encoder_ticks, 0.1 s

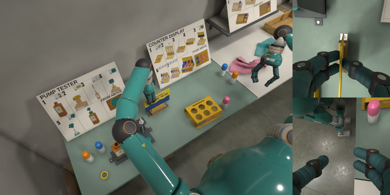R joints 136 114 -97 94 135 -115 17, 342 -430 192, -32 42 -85, 94 10 -31, 38, tips 0 -29 146, 12 27 147, -12 27 147. L joints 139 46 -100 67 122 -91 -134, 581 94 149, -9 0 -100, 100 -1 -9, 0, tips 0 8 146, 12 -8 147, -12 -8 147. Torso joints 376. Base. Camera 99 324 945, 52 -23 -82, -50 -86 -7
3599,3340,944,3115,3586,742,2241,38,0,-29,146,12,27,147,-12,27,147,3633,2573,910,2812,3441,1007,521,0,0,8,146,12,-8,147,-12,-8,147,376,0,0,2048

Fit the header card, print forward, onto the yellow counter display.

3599,3340,944,3115,3586,742,2241,39,0,-29,146,12,27,147,-12,27,147,3633,2572,910,2812,3441,1008,521,0,0,-16,130,12,12,136,-12,12,136,376,0,0,2048
